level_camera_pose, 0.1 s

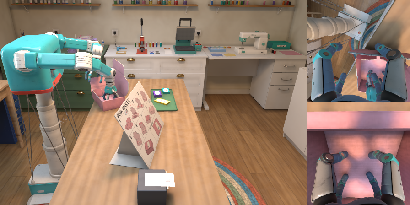R -289 759 1582, 0 100 1, -96 0 28, 63, tips 0 -41 122, 38 0 122, 0 36 122, -48 0 122. L -431 643 1711, -18 96 -20, 27 25 93, 99, tips 0 56 123, 56 0 123, 0 -56 123, -56 0 123. Base. Camera 773, 0 43 90, 100 -1 0
R428690646500600501404500528063t500500500i500500500m500500500r500500500 L392661678482596480527525593099t500500500i500500500m500500500r500500500 B500500500

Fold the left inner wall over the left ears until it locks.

R427693644499600499404499528075t500496501i505500502m500507501r503500501 L390662682486595471529531591099i501500500r500500501
